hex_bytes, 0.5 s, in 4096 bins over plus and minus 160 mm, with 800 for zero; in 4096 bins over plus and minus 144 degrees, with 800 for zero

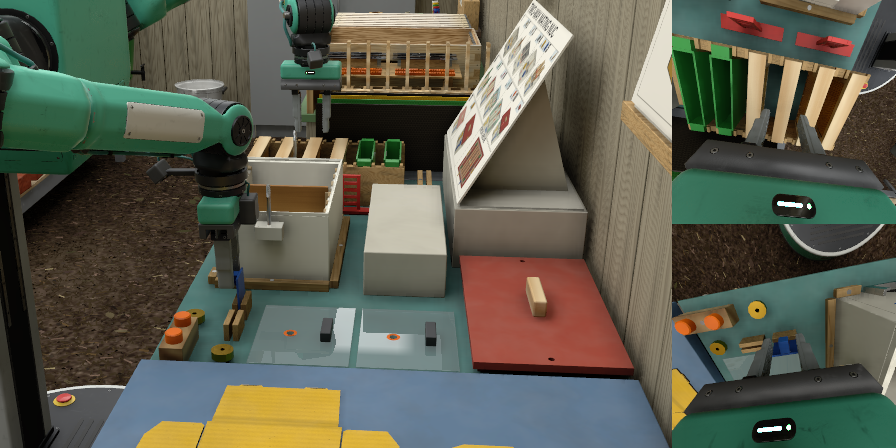R -148 502 1100, 3 100 0, 8 0 100, 35. L -46 430 1621, 0 100 0, -100 0 7, 42. Base. Camera 1344, 0 36 93, 100 0 0

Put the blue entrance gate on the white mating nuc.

8017FF816800800800FFF7FC7FF8018008008009EB800800800
